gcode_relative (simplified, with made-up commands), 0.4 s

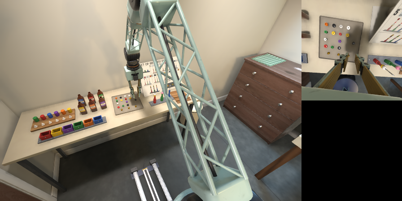R 876 -31 119, -1 -1 -100, -5 -100 1, 29. Camera 57 178 803, 69 -28 -67, -38 -92 0

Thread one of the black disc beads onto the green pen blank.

G91 G1 X15.9 Y60.6 Z-44.3
